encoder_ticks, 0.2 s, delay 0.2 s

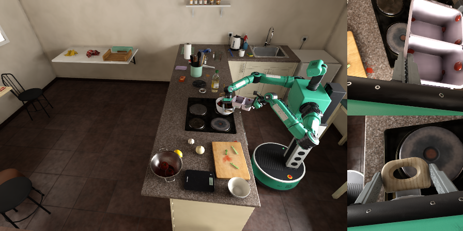R joints 91 6 -94 55 -50 65 -63, 705 127 125, -14 65 -75, 98 21 0, 83. L joints 114 69 -85 117 90 -71 -144, 583 304 333, 64 -27 -72, -30 -95 8, 2. Torso joints 629. Base. Camera 834 1632 1305, 21 -73 -65, -97 -25 -3
3088,2119,978,2672,1474,2784,1335,83,3340,2837,1080,3379,3069,1241,405,2,629,0,0,2048

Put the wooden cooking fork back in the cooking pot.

3093,2108,964,2641,1459,2734,1407,70,3339,2837,1080,3379,3069,1242,405,0,629,0,0,2048
